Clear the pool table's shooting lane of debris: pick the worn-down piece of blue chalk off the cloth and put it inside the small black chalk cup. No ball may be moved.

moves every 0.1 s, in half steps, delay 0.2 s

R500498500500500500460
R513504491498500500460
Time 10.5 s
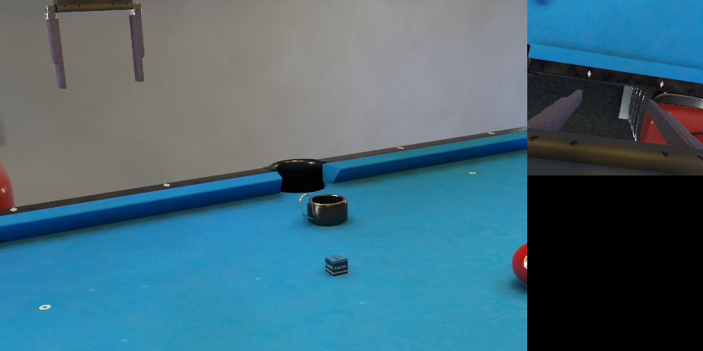C514 R429525542499600500411500455128

R533512473495500497460
R556522456491502496500
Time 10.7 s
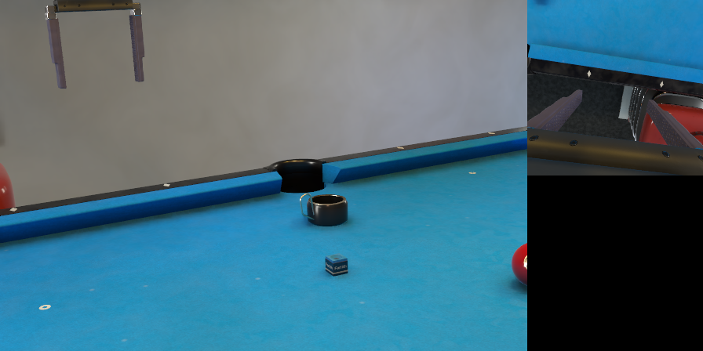C514 R429525542499600500411500455128

R573528444487502493500
R581534437483502492460
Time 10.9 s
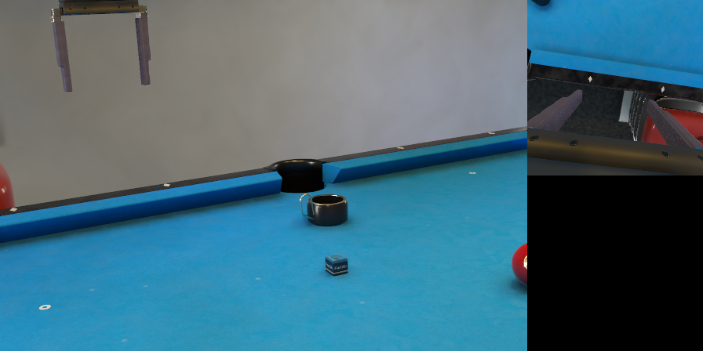C514 R432526540500600499411500455128

R584534434483502492460
R584534434483502492460
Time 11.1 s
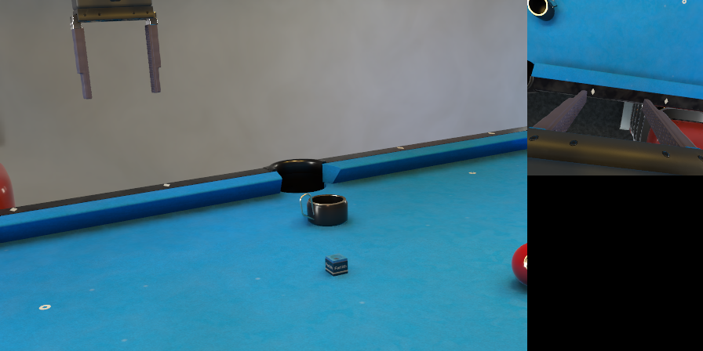C514 R442531532502600493410499456106

R584532434483502492460
R584532434483502492500
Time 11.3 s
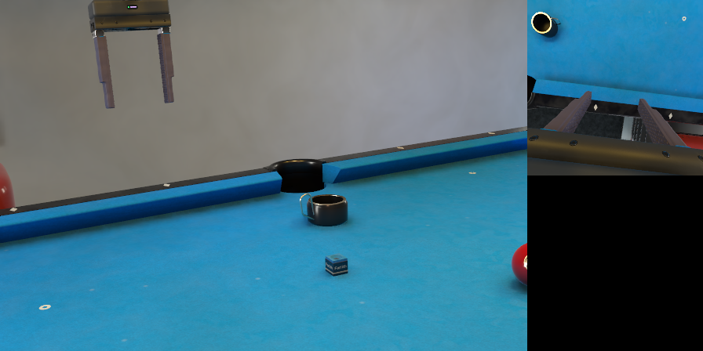C514 R451535525505599488410499457088

R584532432483500492500
R584532434484500490500
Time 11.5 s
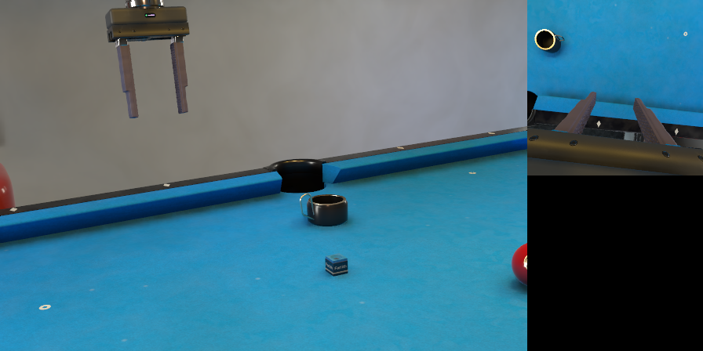C514 R457537520506598484410499457074

R584532434484502490500
R586532434484502490500
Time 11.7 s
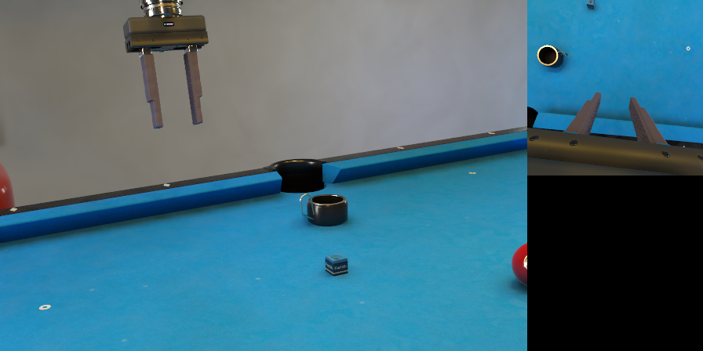C514 R468542511509597477410498457052

R584532434483502492500
R584532434483502492500
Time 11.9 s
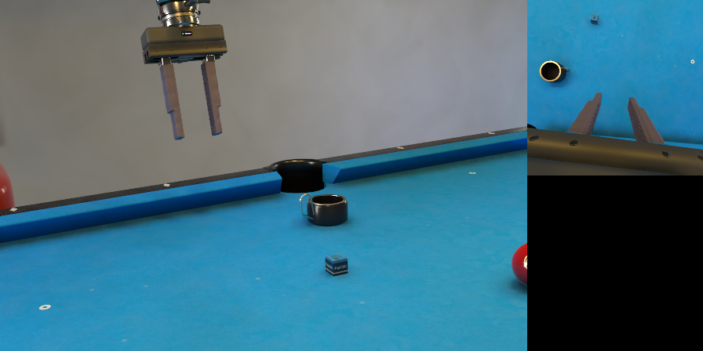C514 R477546504512595472409499458052

R584532434484502490500
R583530436484500490500
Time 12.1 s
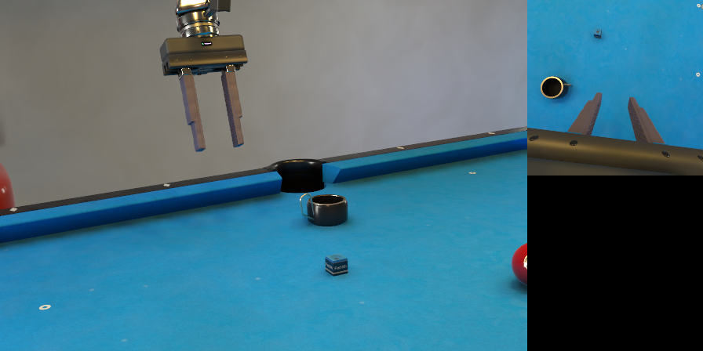C514 R486550497513593467409498459052

R585530436483500492500
R586530434482502491500
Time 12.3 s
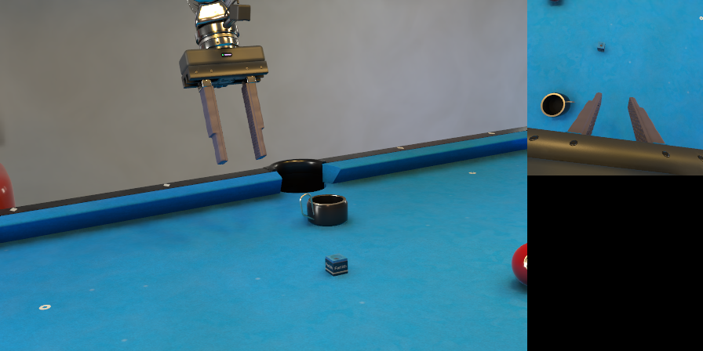C514 R495553490516591462408499460052

R584532434482502489500
R578534434484500490500
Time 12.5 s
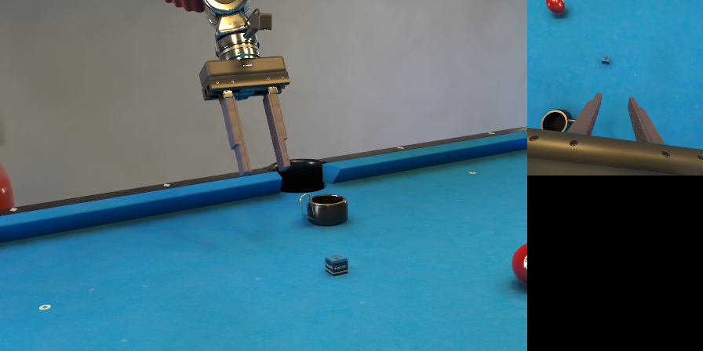C514 R502556485517589458408499460052

R571538435485500492500
R556540446487502493500
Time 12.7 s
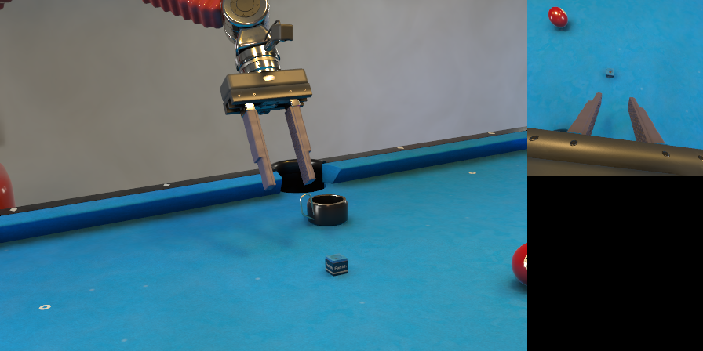C514 R513561477520585451408499461052

R539538458489502493500
R521524472
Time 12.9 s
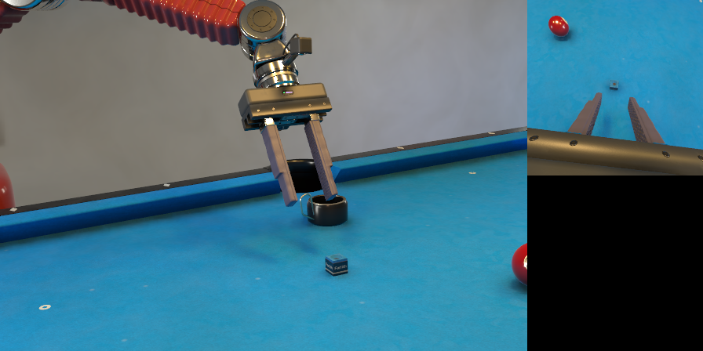C514 R520566470521583448408499461052

R509508488
hold
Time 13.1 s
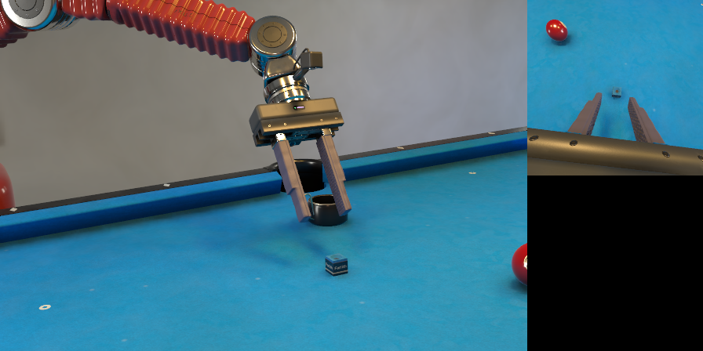C514 R522569467522581445407499462052

hold
hold
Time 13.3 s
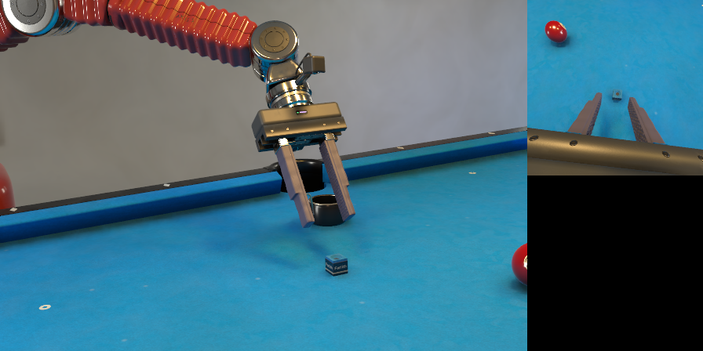C514 R524570465522580445407500462052

hold
hold
R500496500
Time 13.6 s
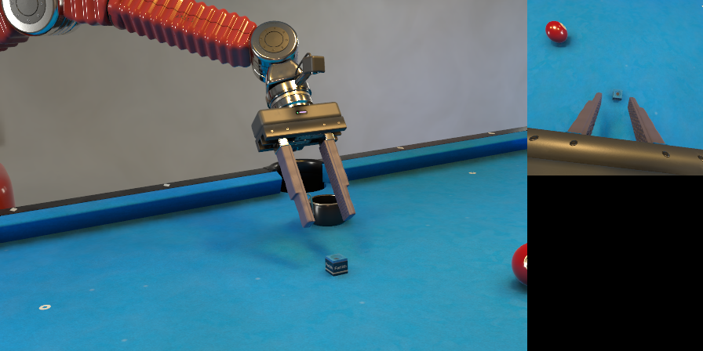C514 R524570465523580445408500462052

hold
hold
R498500500
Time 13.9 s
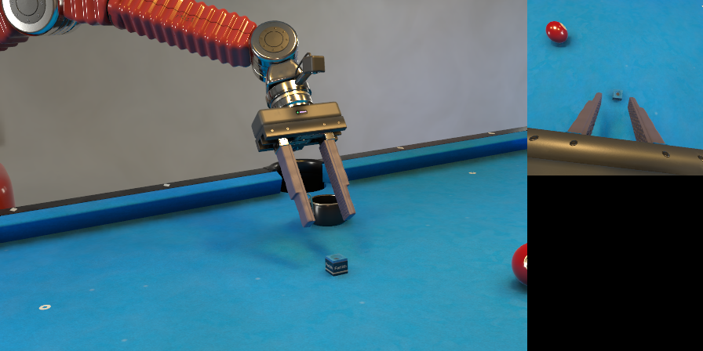C514 R524570465523580444408500462052

R499514487504500501500
R498530475509500504500
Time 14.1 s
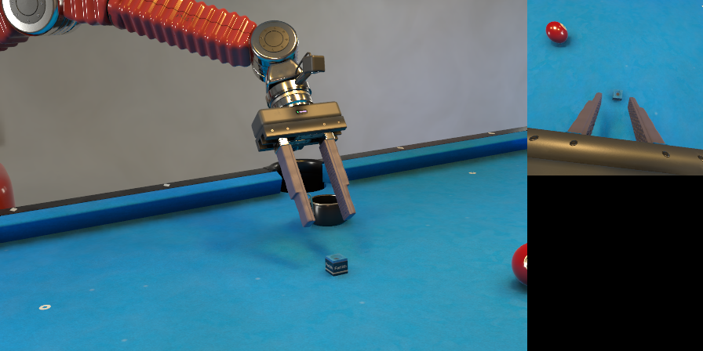C514 R524570465523580445408500462052

R498542473511500505500
R502542482510500502500
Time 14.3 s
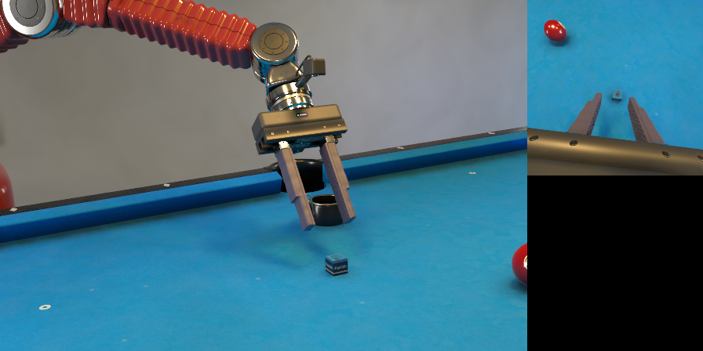C514 R523572463522581446408500462052

R503536486506500501500
R502524490
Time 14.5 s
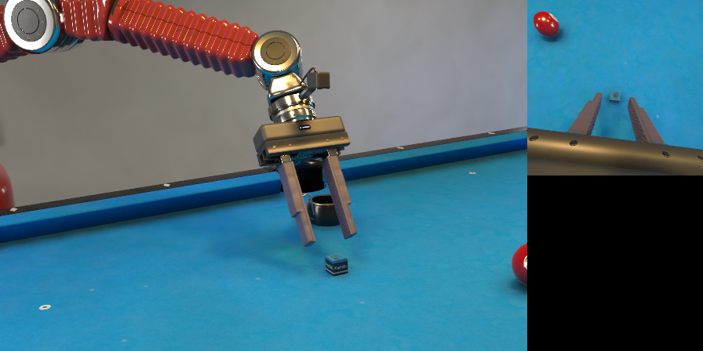C514 R523577461521584450408500462052

R503510497
hold
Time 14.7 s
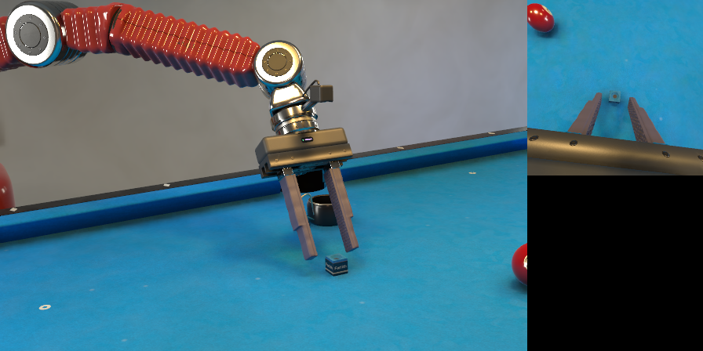C514 R524581459520585451407500462052

hold
hold
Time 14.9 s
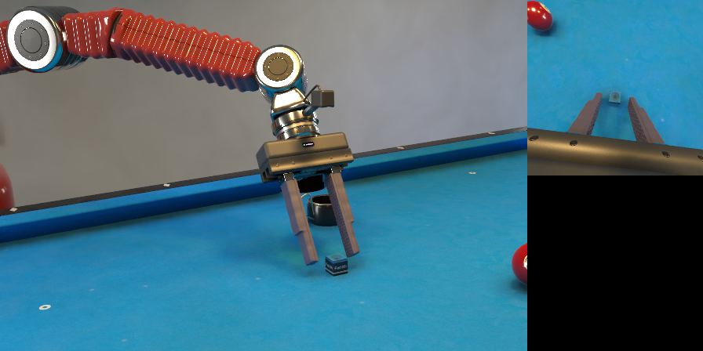C514 R524582459520585451407500462052

R500498500500500500460
R500498500500500500460
R498498500500500500460
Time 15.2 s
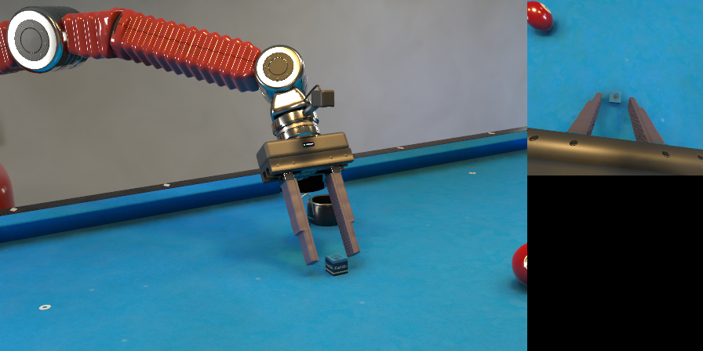C514 R524582459520585451408500462052

hold
R500496500500500500460
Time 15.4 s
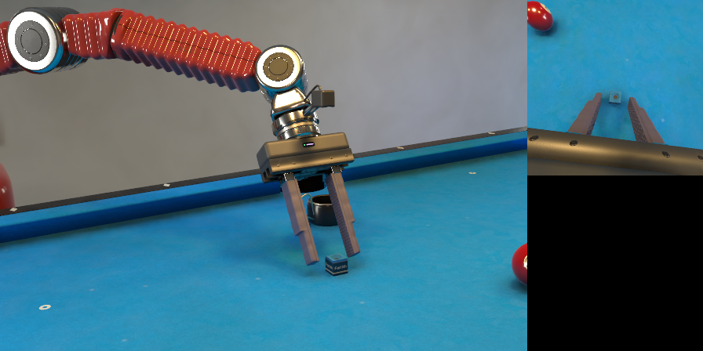C514 R524582459520585451408500462051

R500496500500500500463
hold
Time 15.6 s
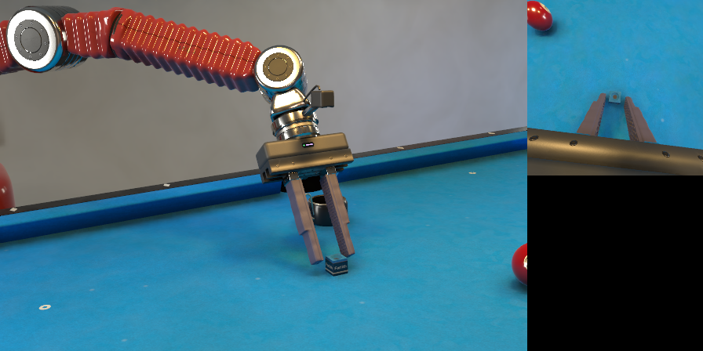C514 R524582459520585451408500462033

hold
hold
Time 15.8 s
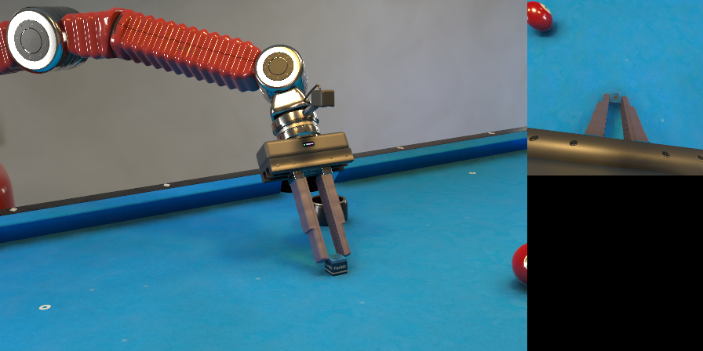C514 R524582459520585451408500462023

hold
R501486504
R499464512502500500500
R499436520504500501500
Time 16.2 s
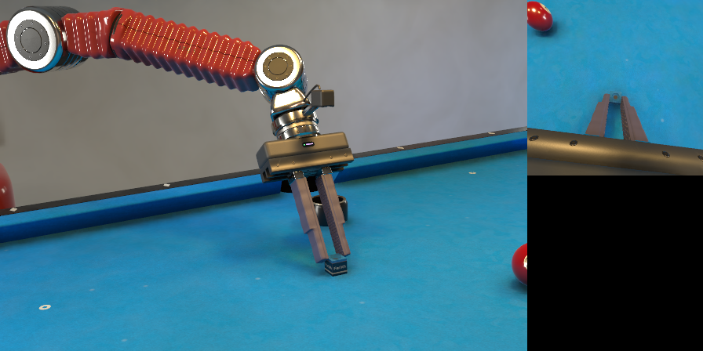C514 R524582459520585451408500462022

R499416529508498502500
R500410543512498503500
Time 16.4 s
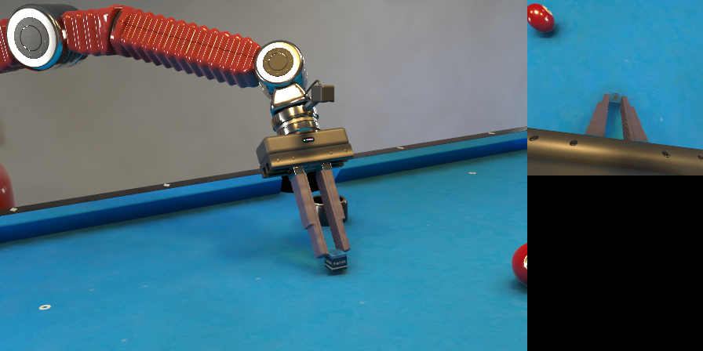C514 R524580460520585451408500462022

R501412564516500502500
R502434587522500503500
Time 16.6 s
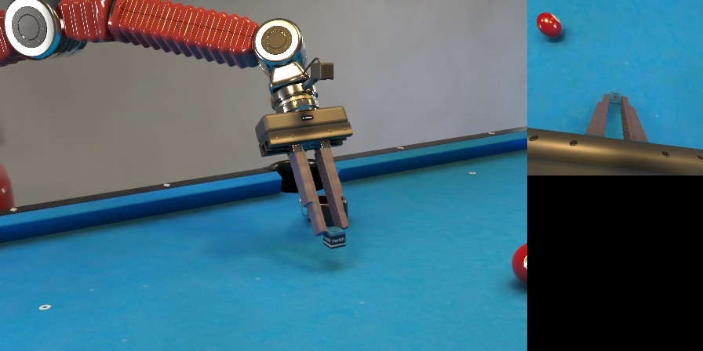C514 R524571463520586454408501461022

R502460603528498505500
R501484615530498505500
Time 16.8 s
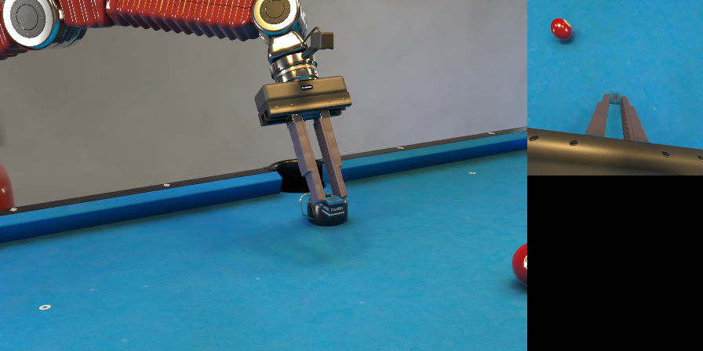C514 R524563467520588457408502461022

R502496620532498506500
R502504618530498505500
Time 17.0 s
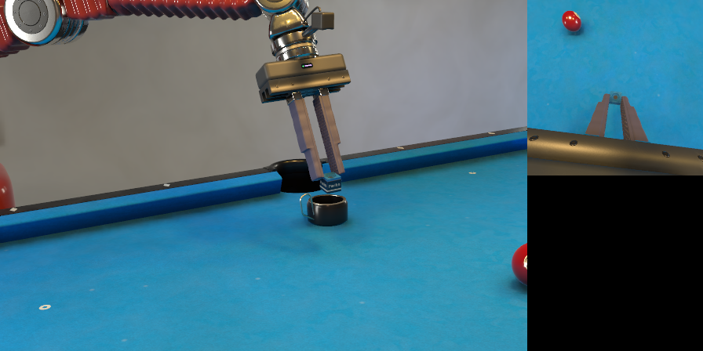C514 R525557480519593467408505461022

R502512612530498505500
R499510597526498504500
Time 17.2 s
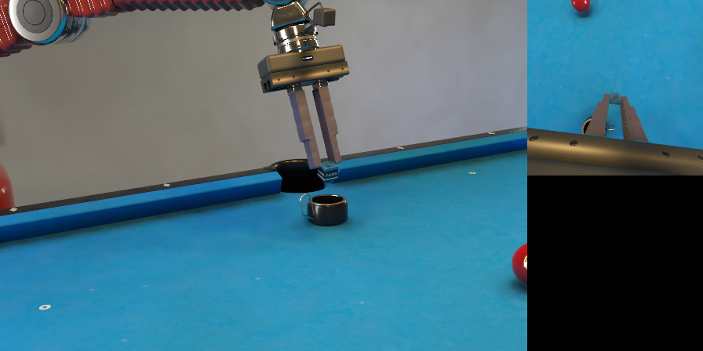C514 R525556492517596477408507461022

R499514572520498503500
R501508546512500501500
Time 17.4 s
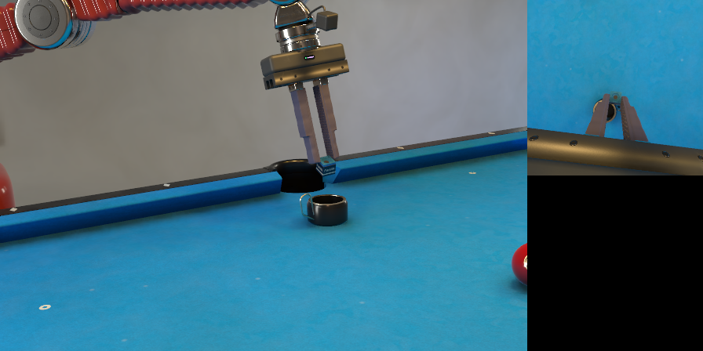C514 R525557504516598487408510461022

R501504521506500501500
hold
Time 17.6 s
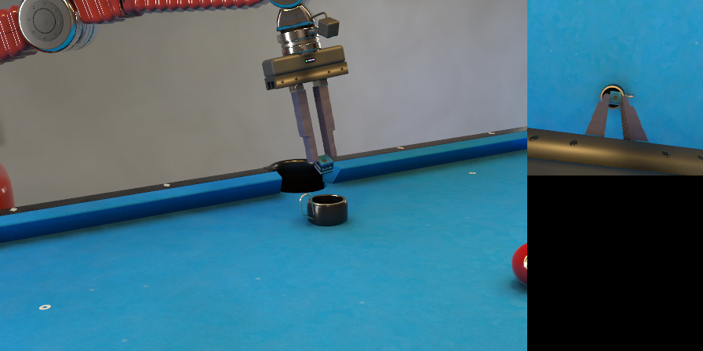C514 R525558513514599494409511461022

R498498500
hold
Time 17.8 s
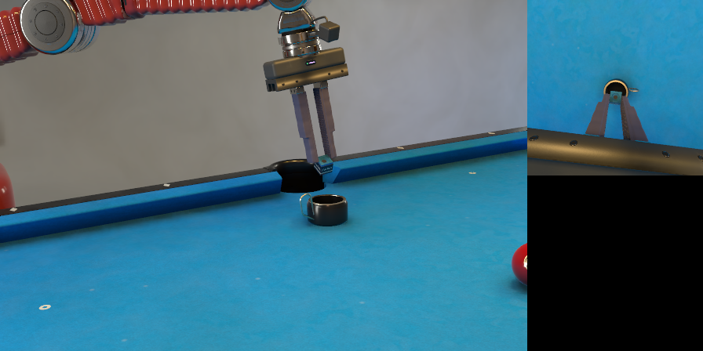C514 R525559515514599497408512462022

hold
R504520501
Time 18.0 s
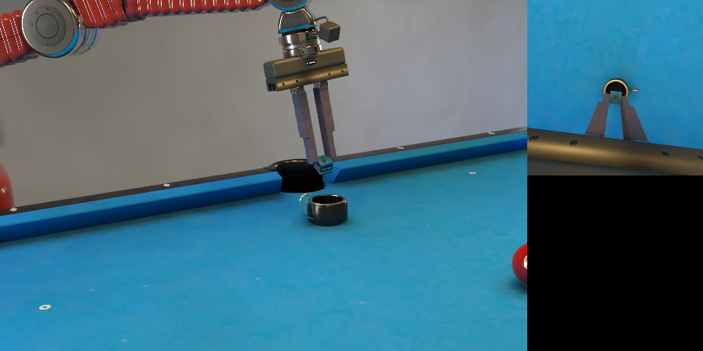C514 R525559515514599497408512462022

R506542501
R506554499
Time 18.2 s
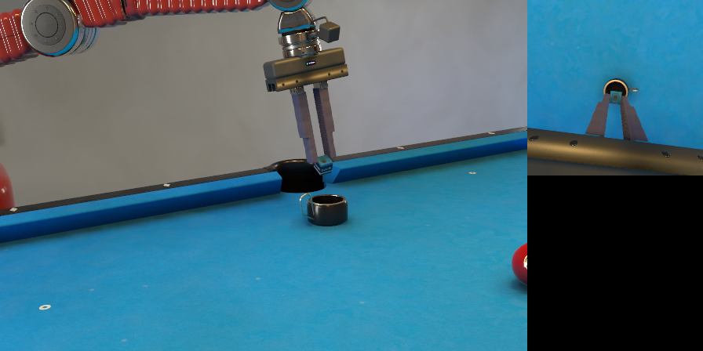C514 R525559515514599497408512462022

R506548499
R504546499
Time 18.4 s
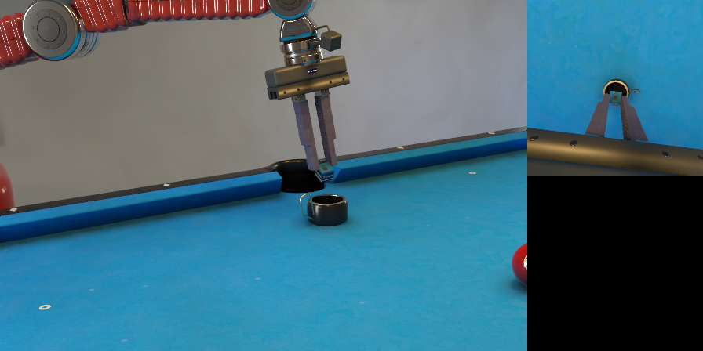C514 R526564515513599497408511462022

R504538501
R502528500
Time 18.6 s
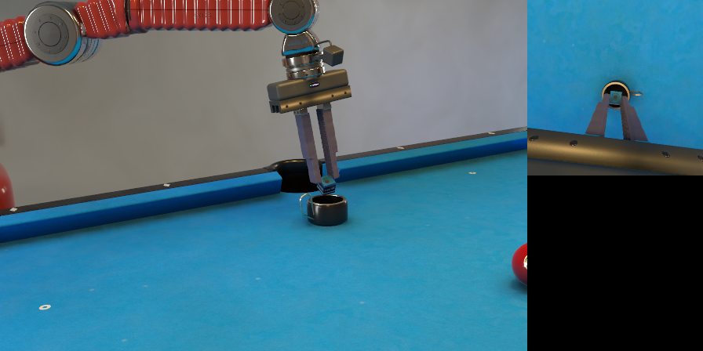C514 R526568515514599497408512462022

R500520500
R500510500
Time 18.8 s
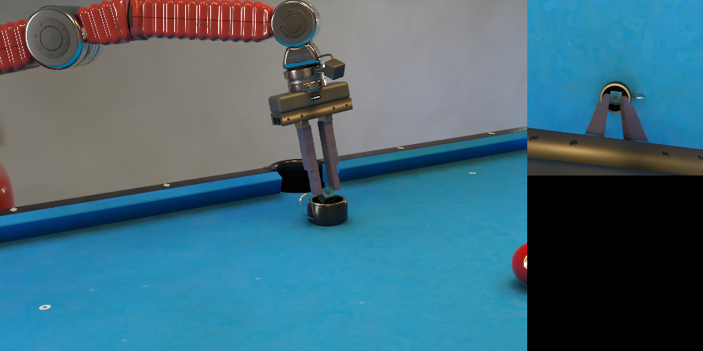C514 R527574515514599497408511462022

hold
hold
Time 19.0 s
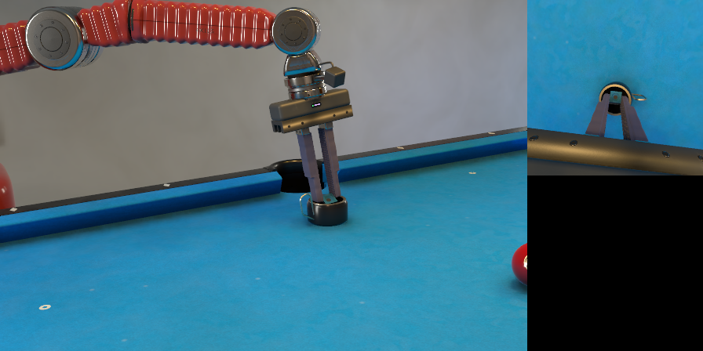C514 R527577515514599497408512462022

hold
R500498500500500500514
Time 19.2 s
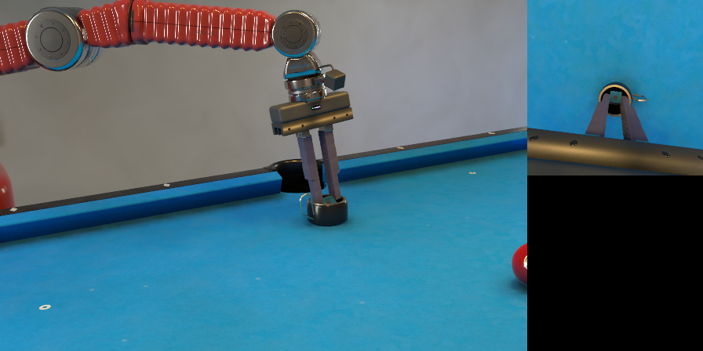C514 R527577515514599497408512462022

R500498500502500500503
hold
R498498501500500500500
